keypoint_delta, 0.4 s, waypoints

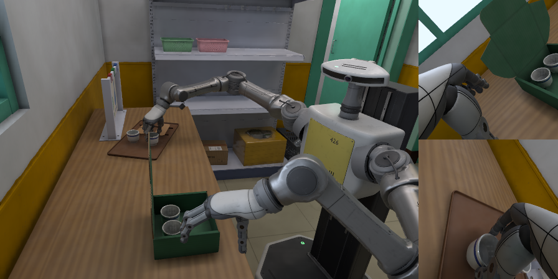R -247 571 1228, -14 99 10, -60 0 -80, 34, tips 13 16 134, 16 85 136, 7 47 80, -11 44 71. L 30 441 454, -21 98 2, 97 21 -12, 104, tips 9 10 133, 25 -112 135, 6 -113 135, -11 -113 131. Base. Camera 619, 2 43 90, 100 -4 0

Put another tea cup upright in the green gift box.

R509457479491501488508501512t501512498i502487498m500500496r500500495 L500500500 B500500500
